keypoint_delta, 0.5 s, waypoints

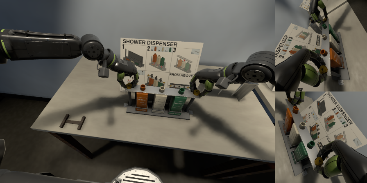R 255 398 332, 0 100 -1, -48 1 87, 18, tips 13 28 124, 24 63 125, 6 61 124, -10 42 57, -22 42 51. L -41 397 370, 0 100 1, -96 0 -30, 18, tips 16 -30 124, 24 -64 125, 6 -62 126, -10 -42 57, -22 -41 51. Base. Head 7 50. Camera 570, 0 77 64, 100 0 0

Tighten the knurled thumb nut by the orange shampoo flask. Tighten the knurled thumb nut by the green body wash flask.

R497499499484500511515500490t508517495i499491497m500497499r500501499l501499500 L499500499515500511488500486t500484495i498510497m499510496r499500500l501501500 B500500500
